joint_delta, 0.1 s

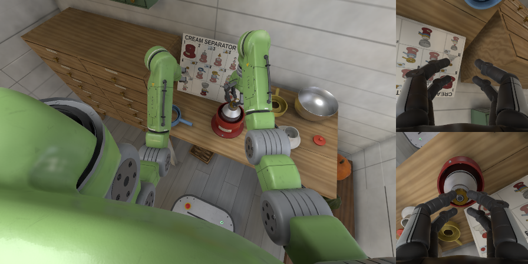R joints -27 40 27 50 110 161 75, 583 60 187, -2 1 -100, 48 88 0, 17, tips 19 -16 147, 18 16 147, -18 17 147, -18 -17 147. L joints 15 -7 48 94 34 -118 -45, 576 355 223, 59 25 -77, -39 92 0, 43, tips 18 29 146, 18 -29 146, -18 -29 147, -18 29 146. Torso joints 671. Base. Camera 93 28 739, 44 19 -88, 40 -92 0

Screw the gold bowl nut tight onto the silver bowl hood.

R497472548475535454502524t500486500i500511500m500511500r500490500 L501515463526503495502499t500500500i500500500m500501500r500500500 T504 B500500500
